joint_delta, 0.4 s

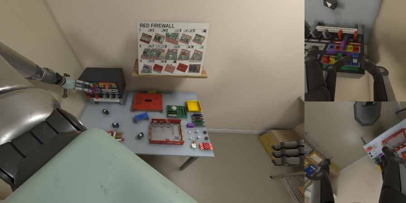R joints 152 53 -126 131 -81 37 70, 384 -270 1329, 0 0 -100, 0 100 0, 126, tips 0 -75 145, 23 74 147, 0 74 147, -23 74 147. L joints -4 120 -72 91 15 11 43, 313 800 1116, 47 24 -85, -50 87 -3, 11, tips 0 15 145, 23 -91 138, 0 -14 147, -23 -90 138. Torso joints 934. Base. Camera 117 45 1657, 53 36 -76, 56 -83 0

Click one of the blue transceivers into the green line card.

L500496503494500501499489t500499500i500499500m500502500r500500500 B500500500
